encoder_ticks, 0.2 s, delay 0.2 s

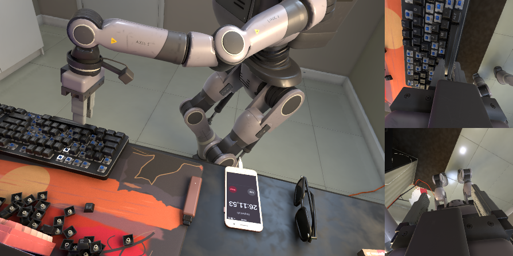R joints 125 9 -89 91 -55 95 -96, 341 3 322, 0 0 -100, 0 -100 0, 94. L joints 70 15 -42 41 42 -90 -21, 646 261 64, 17 0 -99, -55 -83 -10, 20. Torso joints 291. Camera 635 801 485, -35 -67 -65, -92 37 12
3471,2152,1033,3080,1420,3134,951,94,2844,2216,1572,2514,2529,1022,1812,20,291

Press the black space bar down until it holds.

3471,2153,1033,3081,1420,3134,951,94,2793,2227,1633,2556,2571,1139,1799,20,291
